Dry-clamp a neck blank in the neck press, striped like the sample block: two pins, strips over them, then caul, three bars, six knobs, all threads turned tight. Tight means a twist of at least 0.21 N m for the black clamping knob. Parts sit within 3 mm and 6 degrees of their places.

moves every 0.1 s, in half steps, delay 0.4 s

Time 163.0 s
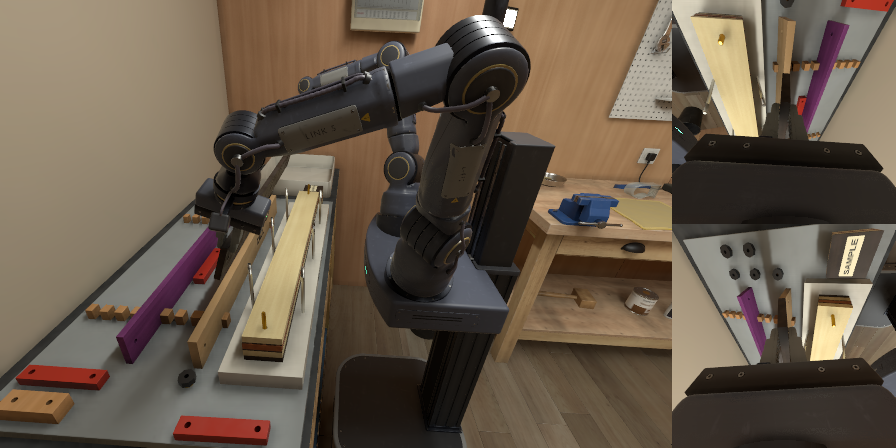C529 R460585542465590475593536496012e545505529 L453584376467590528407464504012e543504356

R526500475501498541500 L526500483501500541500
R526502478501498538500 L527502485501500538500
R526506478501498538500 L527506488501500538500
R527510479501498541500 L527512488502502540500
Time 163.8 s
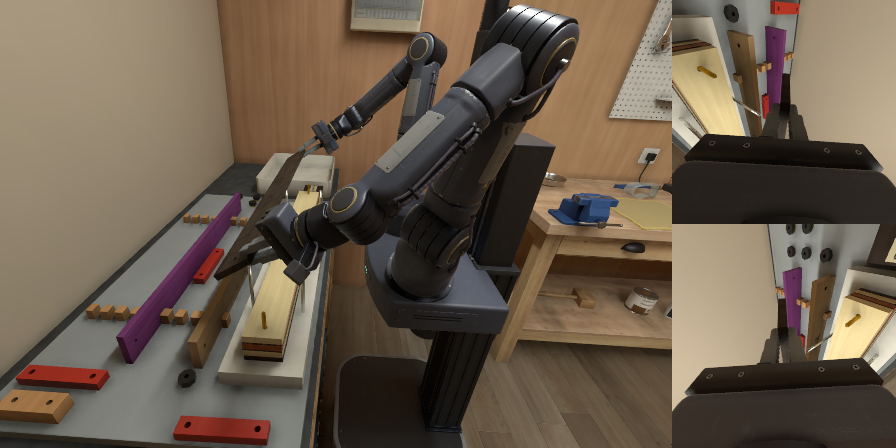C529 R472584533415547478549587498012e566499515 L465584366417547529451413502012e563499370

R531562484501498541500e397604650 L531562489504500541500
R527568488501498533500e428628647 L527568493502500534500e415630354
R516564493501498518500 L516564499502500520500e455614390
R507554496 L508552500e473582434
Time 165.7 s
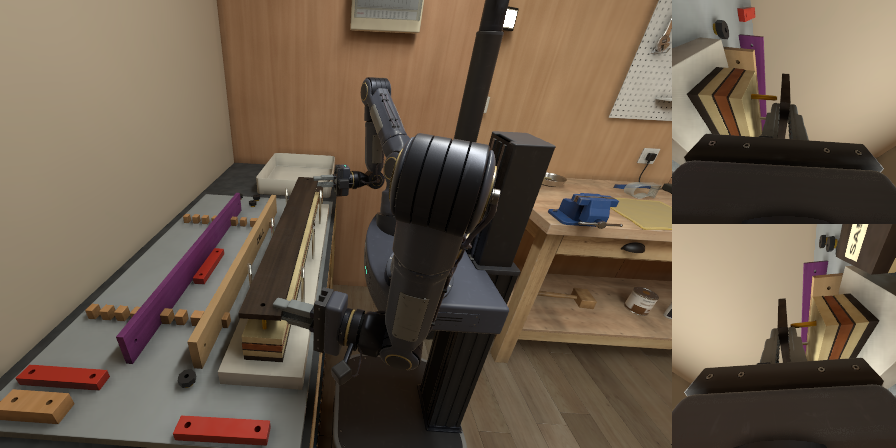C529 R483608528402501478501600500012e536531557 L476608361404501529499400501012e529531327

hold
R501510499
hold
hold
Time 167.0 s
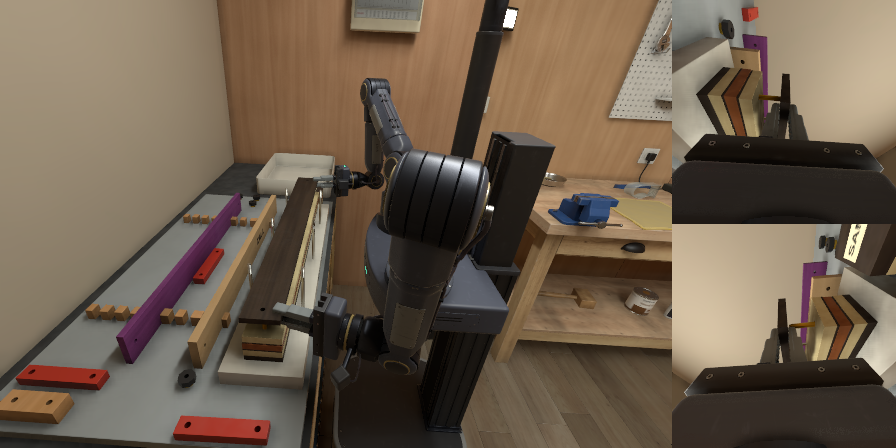C529 R483608528402501478501600501012e536531557 L476610361404501529499400500012e528534326

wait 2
R500498500
R499498501 L503498506
R499498501
R499498501
R499500501
R500504500
R503508500
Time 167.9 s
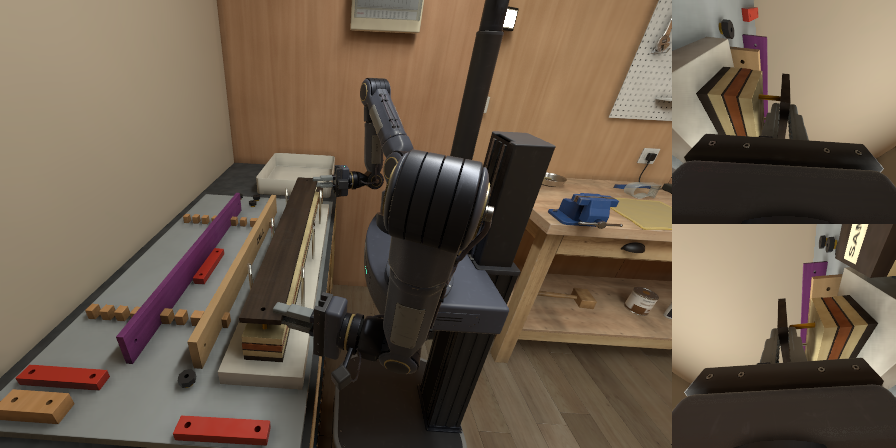C529 R482608528402501478500600501012e536531557 L476611362404500529499400500012e528535325

R503510500
hold
hold
R501500501
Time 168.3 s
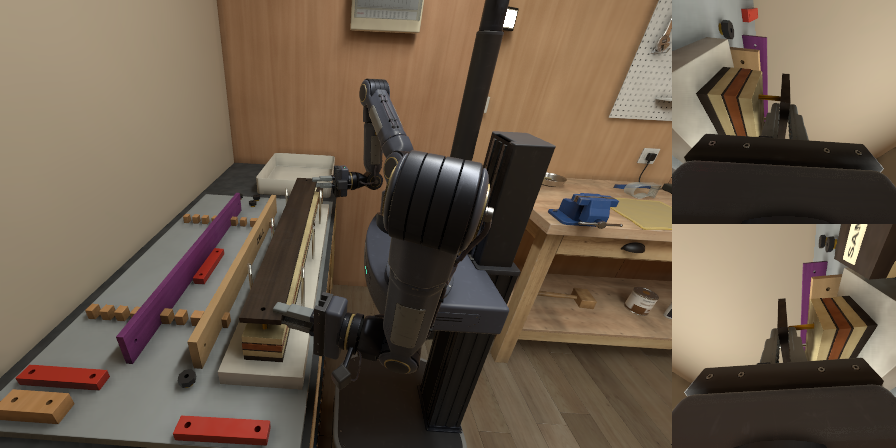C529 R482609528403500478500600501012e535532557 L476610362404500529500400500012e528535325

R501494501
R501492501 L501496504
hold
R503496500
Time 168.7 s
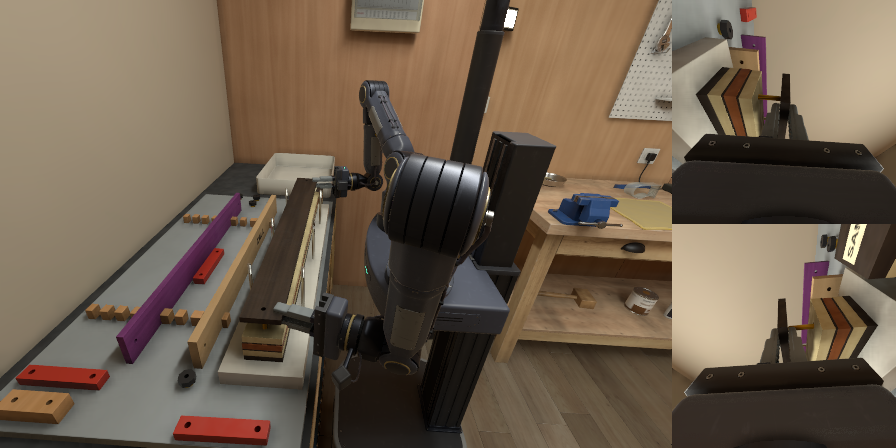C529 R482609528403499478499600500012e535533558 L476611361404499529501400500012e527535325

hold
hold
hold
hold
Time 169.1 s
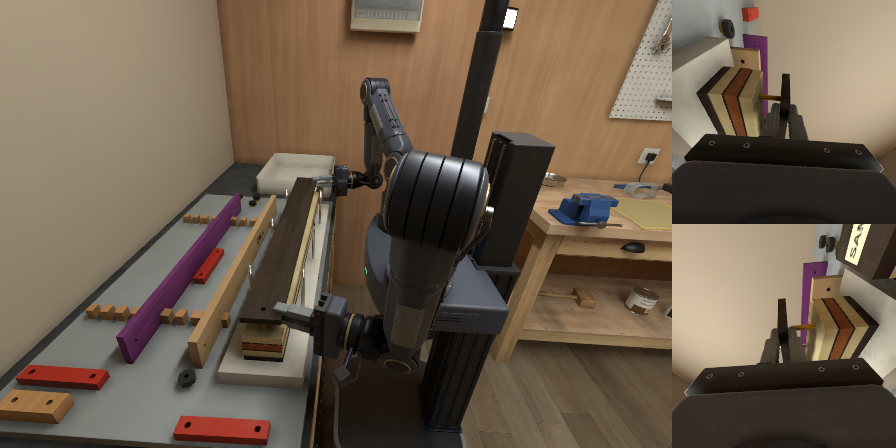C529 R482608529403501478501600501012e535531557 L476611362404501529499400499012e528535326

hold
hold
R504498501 L503498506
hold
R504502501
R503506500
R503508500
R503508500
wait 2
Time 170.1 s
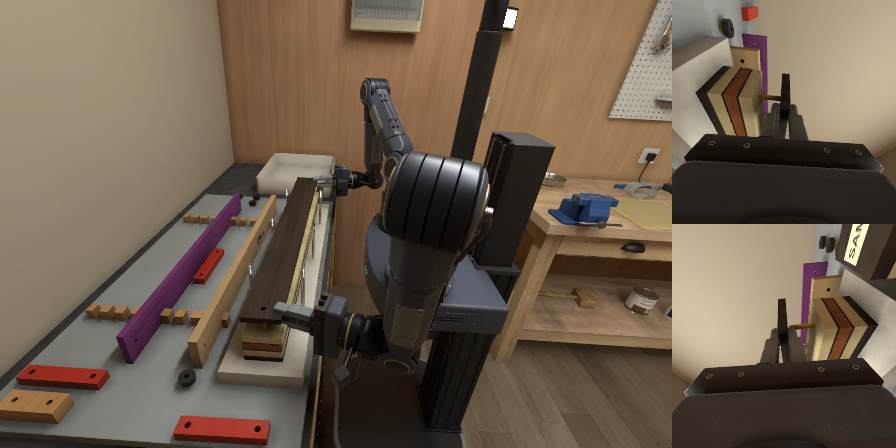C529 R482608529402500478500600501012e535532557 L476611362404500529500400500012e527535325

R501500499
R501494499
R501492499
hold
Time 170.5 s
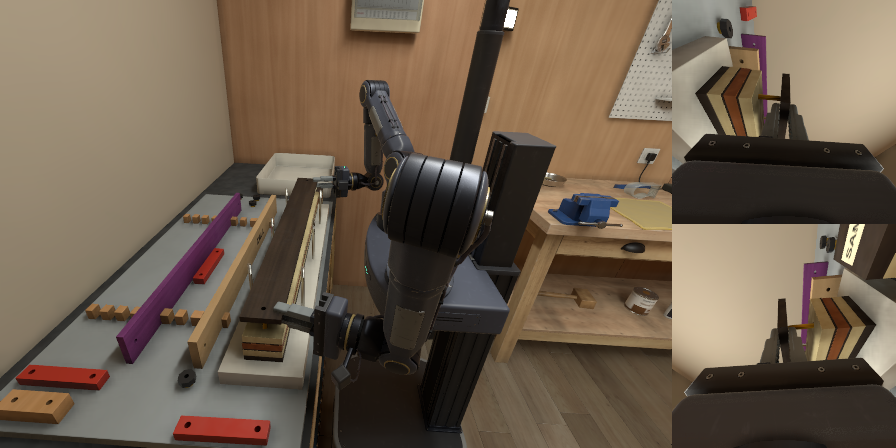C529 R482609529402499478499600500012e535533558 L476610362404499529501400500012e527535325

hold
hold
hold
hold
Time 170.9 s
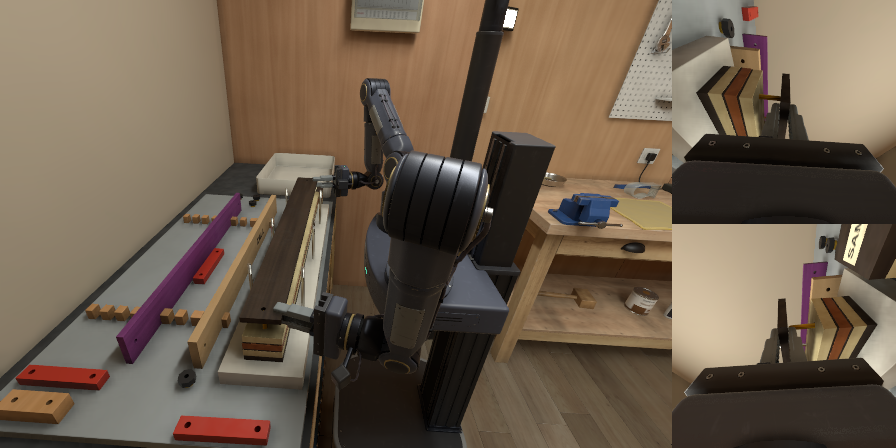C529 R482608529402501478500600501012e536531557 L476611362404500529499400499012e527535325

hold
R500496500
R499496501 L503496506
R497498503
R497498503 L501496507
R500502503
R501506501
R501508501
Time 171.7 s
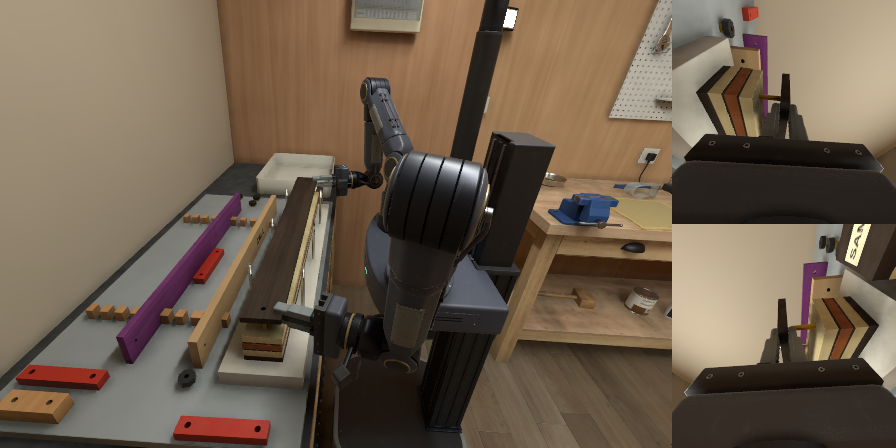C529 R481608529403501478501600501012e536531557 L476611362404501529499400499012e527535325

R501508501 L503498506
R501510501
hold
hold
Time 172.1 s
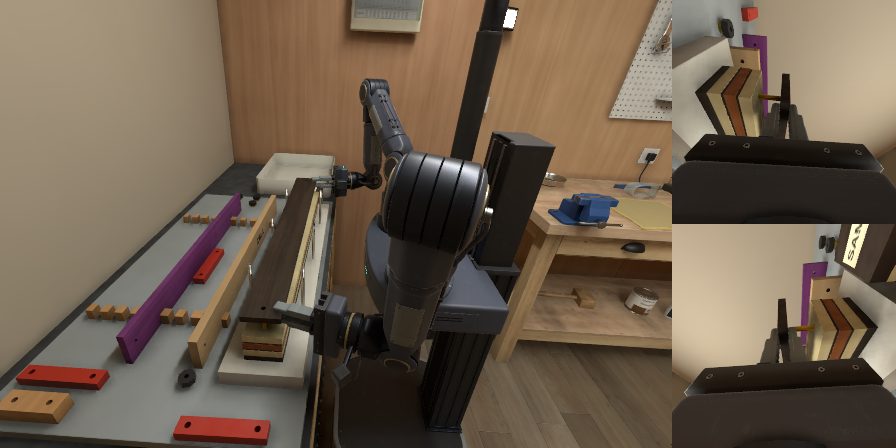C529 R481609529403500477500600500012e535532558 L476610362404500529500400500012e527535325

R501500501
R501494501
R501492501
R503494500
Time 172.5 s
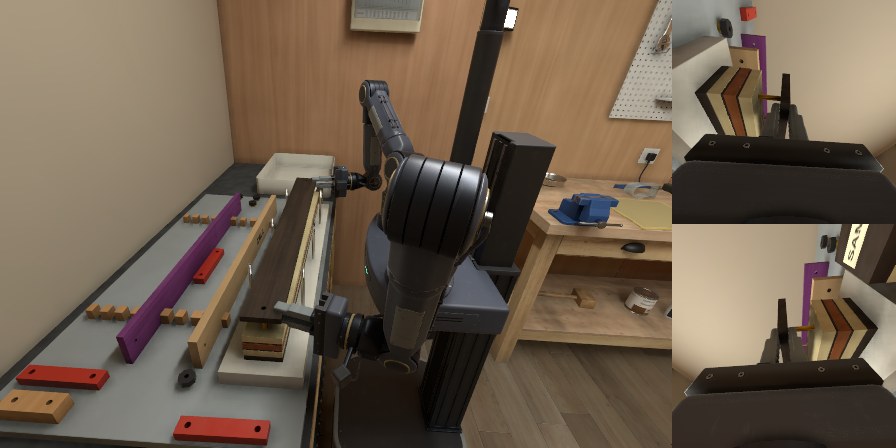C529 R481609529403499477499600500012e535533558 L476610362404499529501400500012e527536325

hold
hold
hold
hold
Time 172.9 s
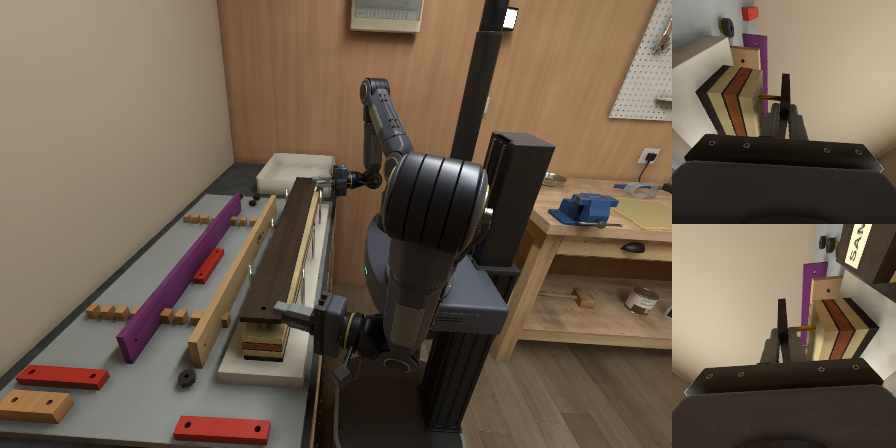C529 R481608529403501478500600501012e535531557 L476611362404500529499400499012e527535325

hold
R500496503
R497496503
R497498503 L501496507
R499500504
R500502503
R501504501 L503498506
R503508503
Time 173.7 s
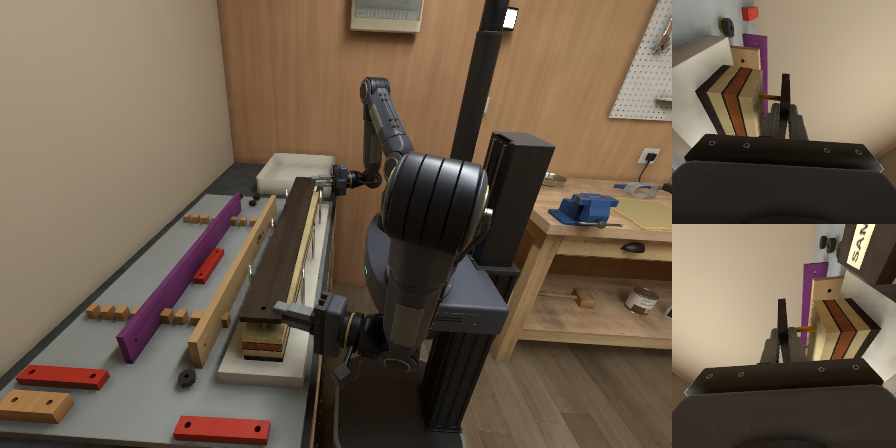C529 R481608529403501477501600501012e535531556 L476611362404500529499400499012e527535325

R503508503
hold
R501508501
hold
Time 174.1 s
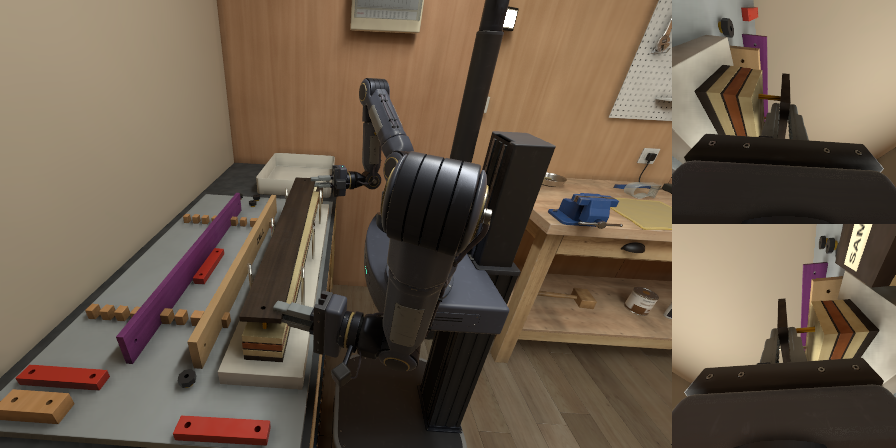C529 R480609529403500477500600500012e535532557 L476611362404500529500400500012e527535325

hold
R503500503
R501494501
R501492501 L503496506
hold
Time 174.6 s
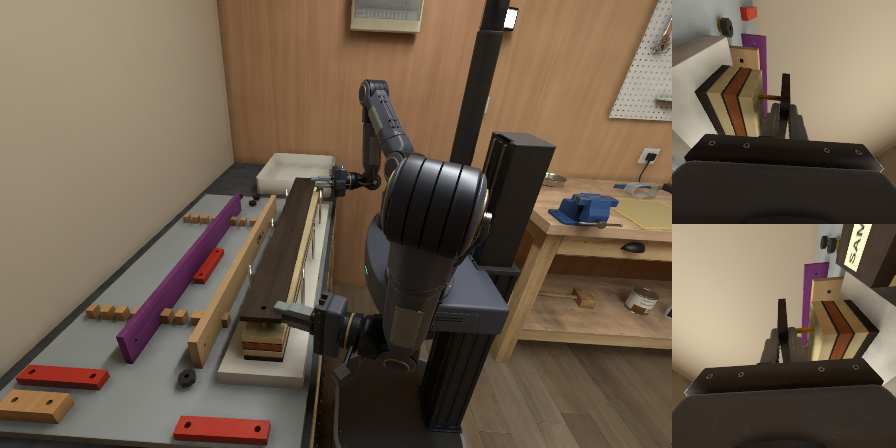C529 R480609529403499477499600500012e534533558 L476611362404500529500400500012e527536325

hold
hold
hold
hold
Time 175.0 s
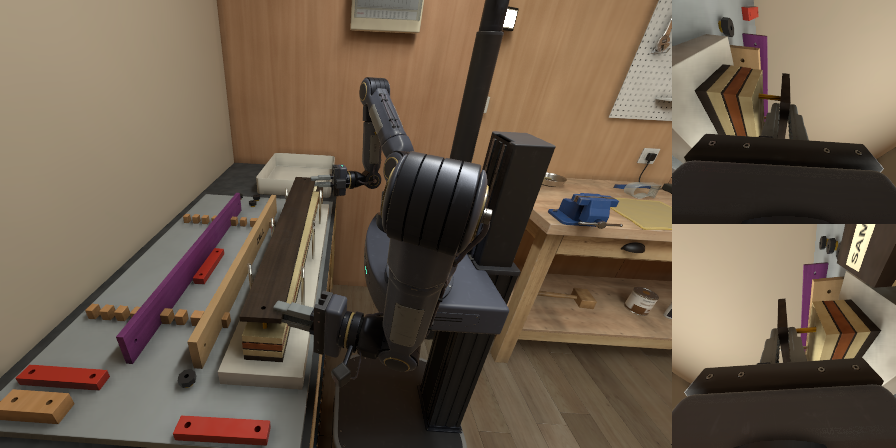C529 R480608529403501477501600501012e535531557 L476611362404501529499400499012e527535325

hold
R504498501
R507498502
R508498503
R508498503 L501498507
R506502503
R503506503
R503508503
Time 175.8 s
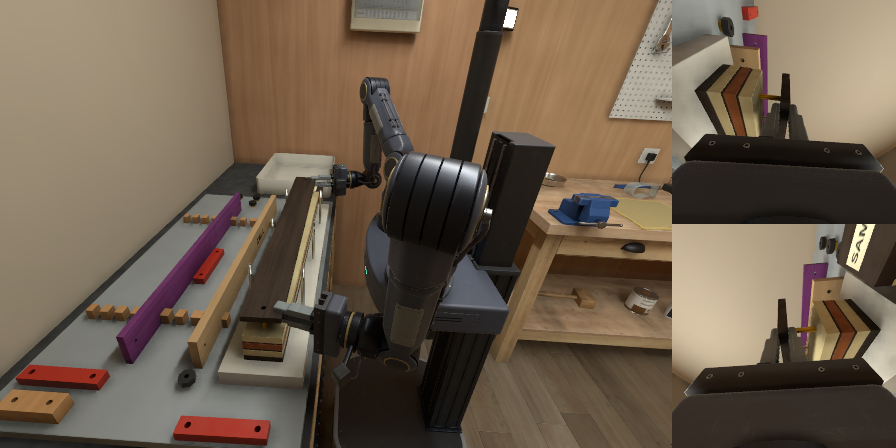C529 R481608529403501478501600501012e535531557 L476611363404501529499400499012e527535325

R503510503 L503498506
hold
hold
R503500503
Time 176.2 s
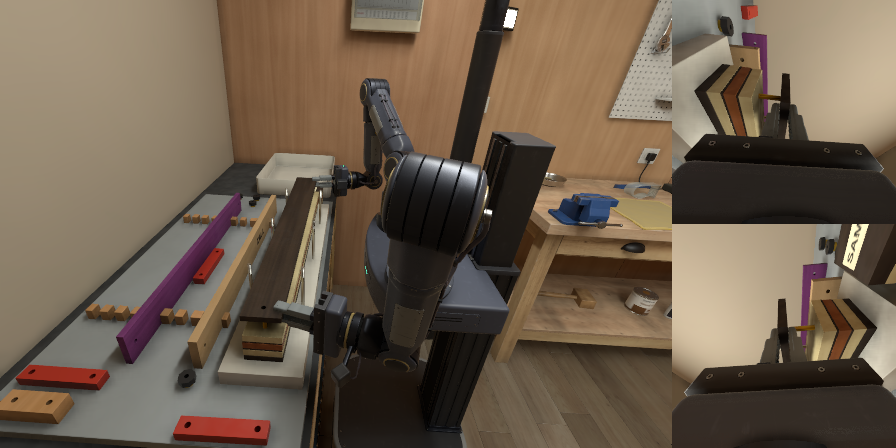C529 R481609530402500478500600500012e535532557 L476611363404500529500400500012e527535325

R503494503
R501492501
hold
hold
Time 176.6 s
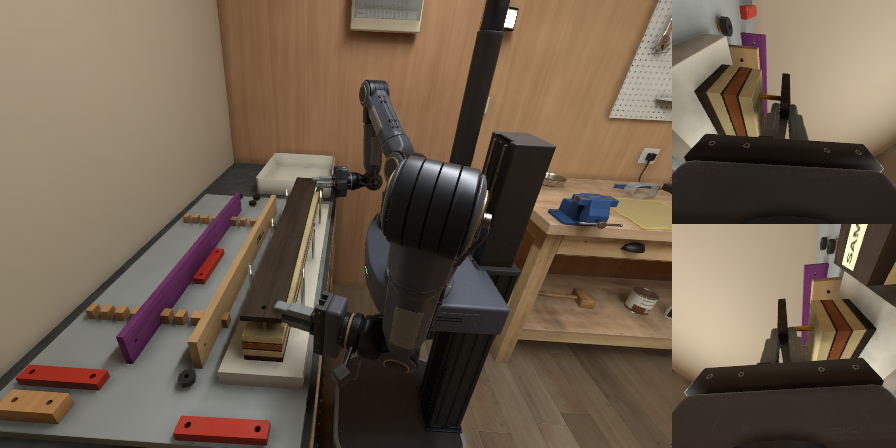C529 R481609530402499478499600500012e535533558 L476611363404499529501400500012e527536325

hold
hold
hold
hold
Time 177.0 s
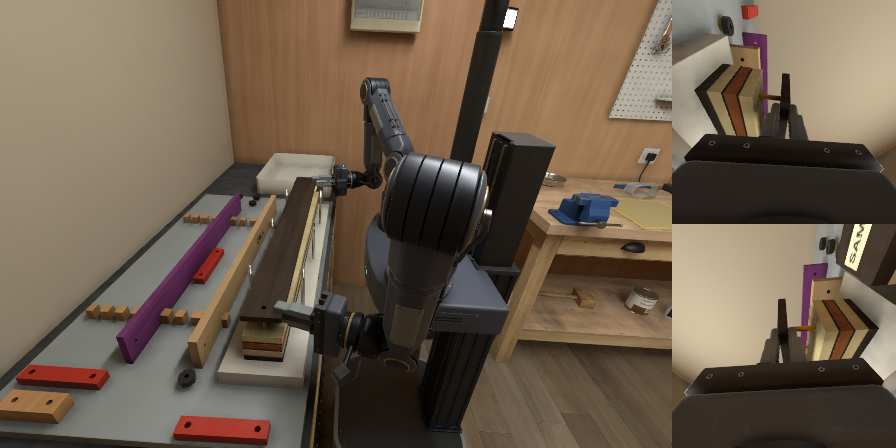C529 R481608530402501478500600501012e536531557 L476611363404500529499400499012e527535325

hold
hold
R504498504
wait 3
R503502503 L503496506
R504508504
R504510504
R504510504
hold
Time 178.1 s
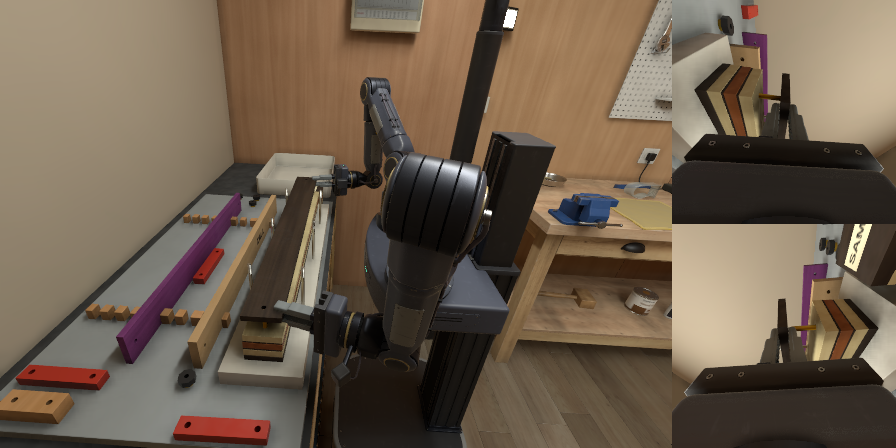C529 R481608530402501478500600501012e536531557 L476611363404500529499400499012e527535325

L501498507
R504510504497500497500
hold
hold
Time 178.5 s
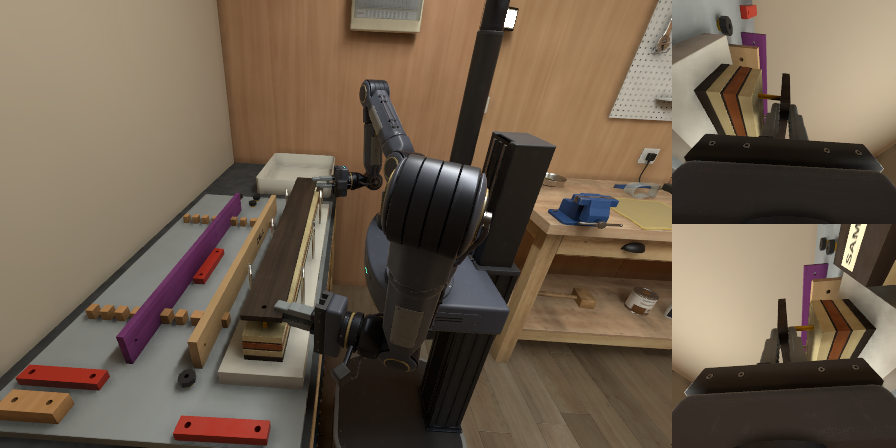C529 R481609530402499478499600500012e535533558 L477610363404499529501400500012e527536325

R504502504
R504494504
R508494500 L501498501
R513496496 L501498499
R514498492 L501498496
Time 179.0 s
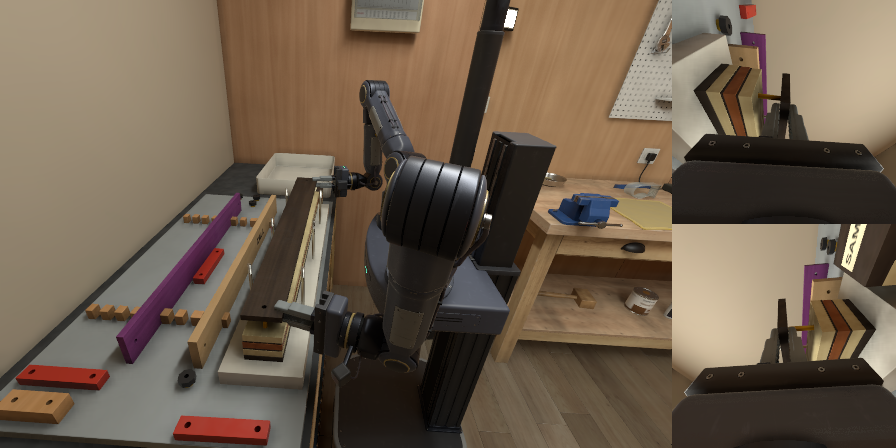C529 R482609530402499478499600500012e535533558 L477610363404499529501400500012e527536325

R513496490 L502498493
R509496492
hold
hold
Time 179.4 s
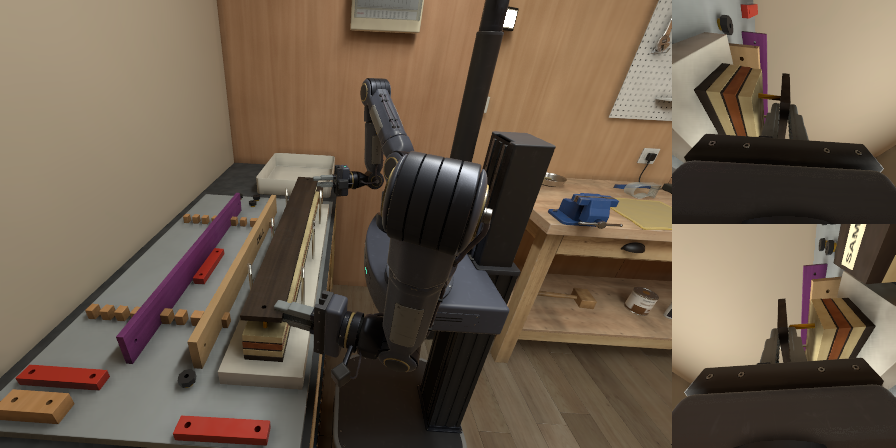C529 R483608530402500479500600500012e536532558 L477610363405500530499400500012e527535326

hold
hold
hold
hold
R503498497
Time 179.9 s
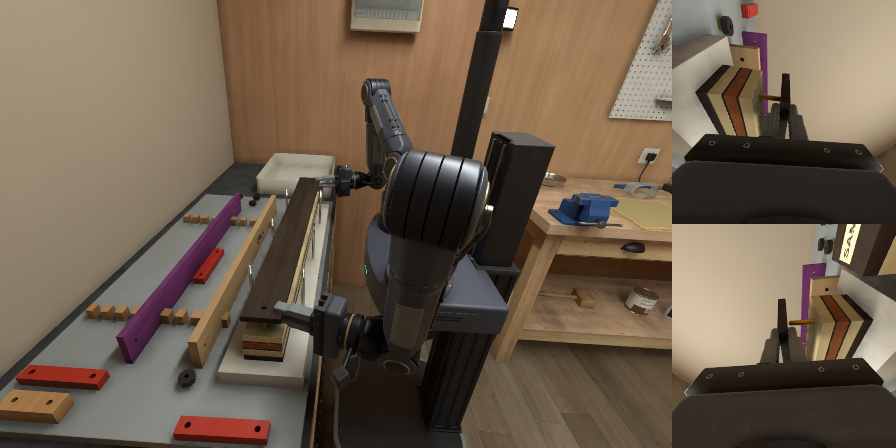C529 R484608529402501479501600500012e536532558 L477610362405500531499400500012e528534326

R503500500 L501498501
R503504500
R501506499
R501508499
R501508499
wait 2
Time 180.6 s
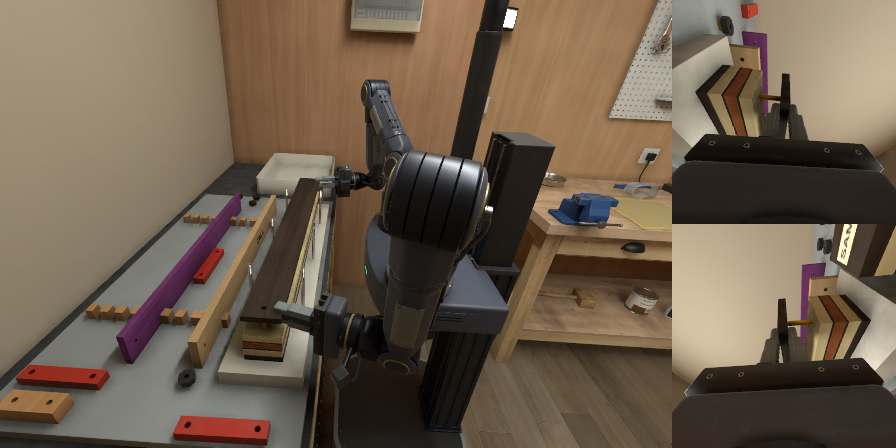C529 R484609529402500479500600500012e536533559 L477611362405501531499400500012e527535326

R504498499
hold
hold
hold
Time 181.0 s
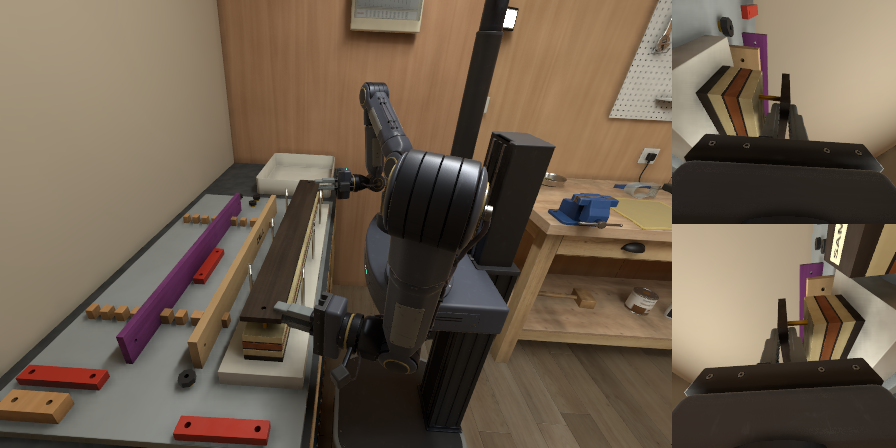C529 R484611529402500479500600499012e535535560 L476611362405501530499400501012e527535326

R500502497 L501502499
R499506496 L503506497
R497512494 L501510496
R496516490 L502514493
R494514491 L502512493
R496508493 L501508496
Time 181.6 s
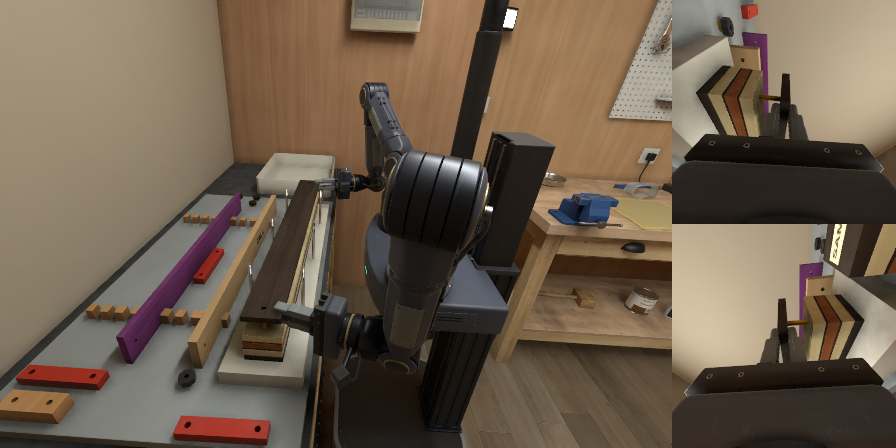C529 R484611529402500479500600499012e535535560 L477611362405501530499400501012e527535325

L503504497
L501500499503500503500
L501498499
hold
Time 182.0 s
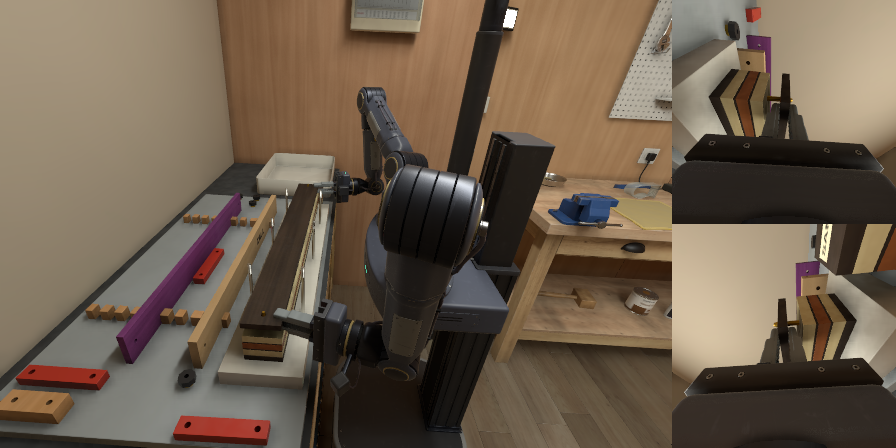C529 R483614528402500478500600499012e533539562 L476614361405501530500400501012e526538323

hold
R500498497
R501500499501500499510 L501498501500500500510
R499500499502500493509 L500498500500500494509
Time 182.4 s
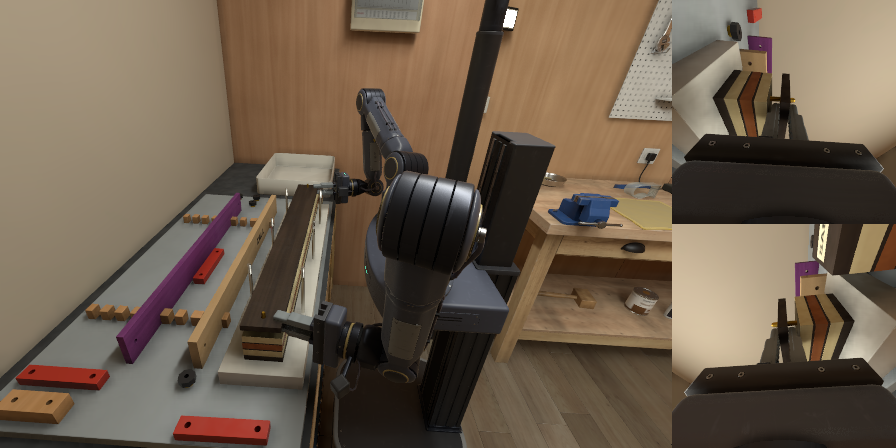C529 R483615528402500478500600499012e533540562 L476615361405500530500400500012e526540323

R499498499500500486500 L500498500500500486500
R499498499500500477500 L500498500500500480500
R499498501500500475500 L500500500500500475500
R500502500499500470500 L500500500499500470500
R503502500499500470500 L501498501498500472500
R508502500499500479500 L508498500499500482500
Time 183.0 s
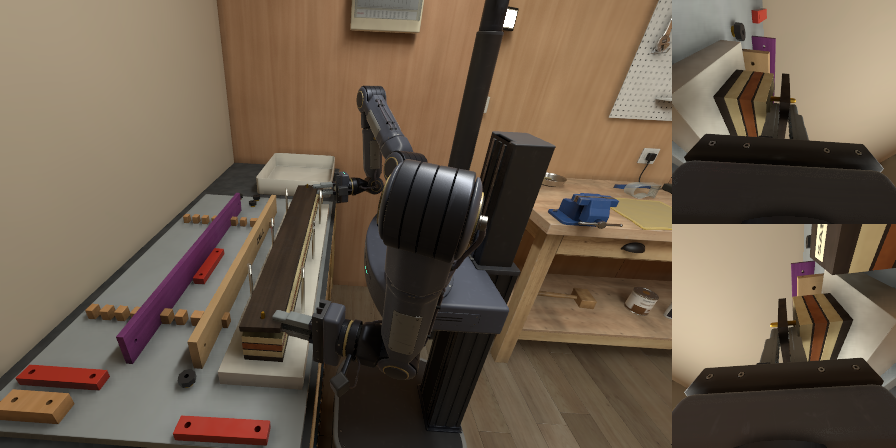C529 R482615528403505478506600499019e533537560 L476615361405506530494400501019e526536325

R516502499499500487500 L513498499500500489500
R520502500500500492500 L516498499499500493500
R523502500500500489500 L516498499499500493500
R523502500 L517498500
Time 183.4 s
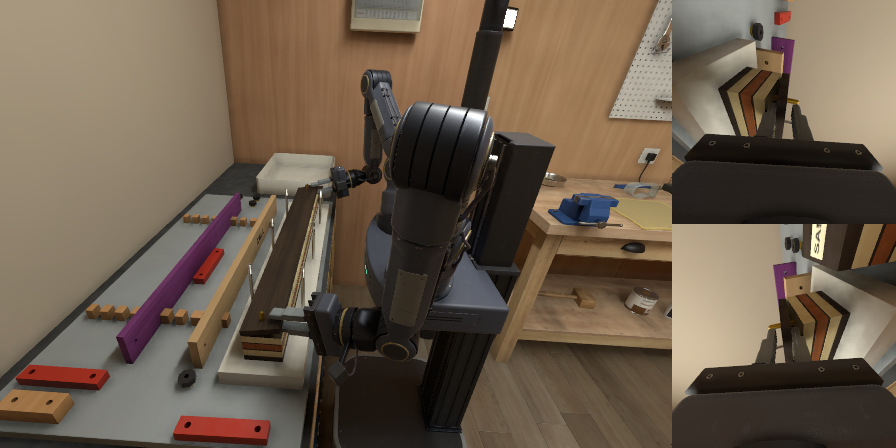C529 R482615528406526478527596499021e536521549 L476615361408527529472404501022e531521336

R524502499 L518498499
R523502500 L520498500
R523502500 L520496500
R516500502 L514498500
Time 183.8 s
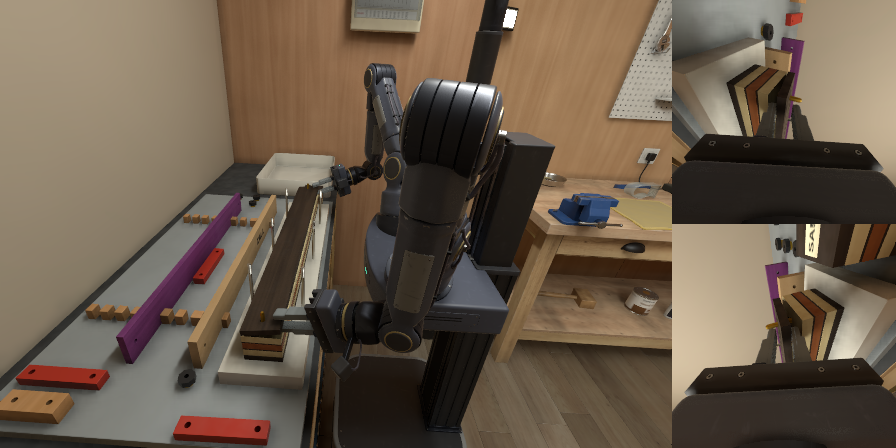C529 R484615527408532478533594499021e539518546 L478615361410533529466406502022e533518339

hold
hold
hold
hold
